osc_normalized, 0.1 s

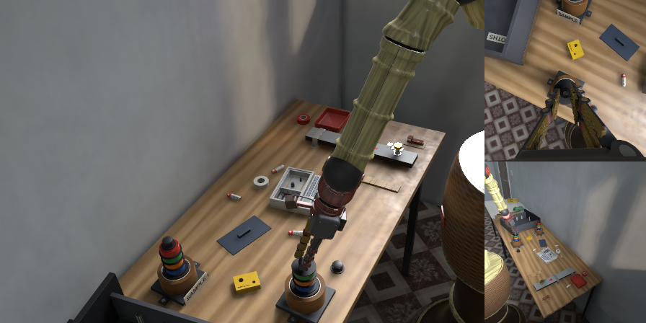R 562 255 162, 31 2 -95, 5 -100 0, 22. Base. Camera 489 1043 1082, 19 -77 -61, -98 -15 -11

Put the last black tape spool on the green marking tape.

[0.000, 0.000, 0.000, 0.000, 0.000, 0.000, 0.42, 0.000, 0.000, 0.000]
